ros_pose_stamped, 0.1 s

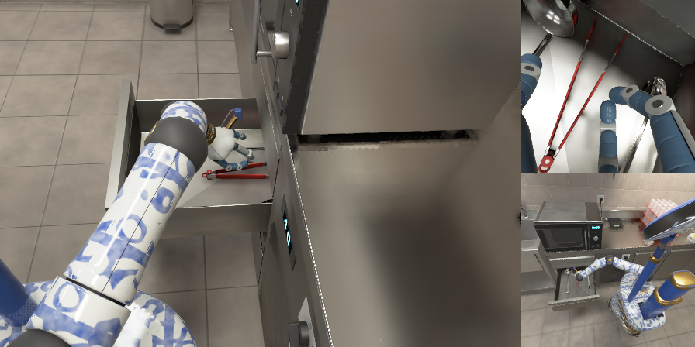R 363 590 107, 67 10 -73, 5 -99 -9, 51, tips 0 -80 147, 9 5 146, -9 5 147. Camera 249 -152 965, 13 62 -77, 99 -12 8
pose: {position: {x: 0.3626, y: 0.5901, z: 0.1071}, orientation: {x: -0.931, y: -0.008, z: -0.363, w: 0.050}}
gripper: {position: 0.0511}
thumb: {thumb_x: 0.0000, thumb_y: -0.0804, thumb_z: 0.1468}
index: {index_x: 0.0088, index_y: 0.0048, index_z: 0.1463}
middle: {middle_x: -0.0088, middle_y: 0.0053, middle_z: 0.1467}

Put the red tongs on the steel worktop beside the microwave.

pose: {position: {x: 0.3696, y: 0.5913, z: 0.0928}, orientation: {x: -0.931, y: -0.008, z: -0.362, w: 0.051}}
gripper: {position: 0.0510}
index: {index_x: 0.0090, index_y: 0.0050, index_z: 0.1464}
middle: {middle_x: -0.0088, middle_y: 0.0054, middle_z: 0.1468}
